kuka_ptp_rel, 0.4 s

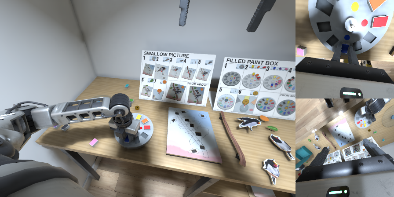R joints 147 -4 -121 60 -26 98 -129, 402 29 475, 0 0 -100, 0 100 0, 110. L joints 28 56 -51 127 -123 94 63, 315 227 37, 0 0 -100, 10 -99 0, 21. Torso joints 430. Base. Head 25 42. Camera 115 35 510, 67 32 -67, 42 -91 0

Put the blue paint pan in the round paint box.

R: PTP_REL {A1 0.04, A2 0.03, A3 0.01, A4 0.07, A5 0.01, A6 -0.02, A7 0.02}
L: PTP_REL {A1 -0.02, A2 0.02, A3 0.03, A4 0.03, A5 0.15, A6 0.02, A7 0.03}
L: GRIP(37.5)
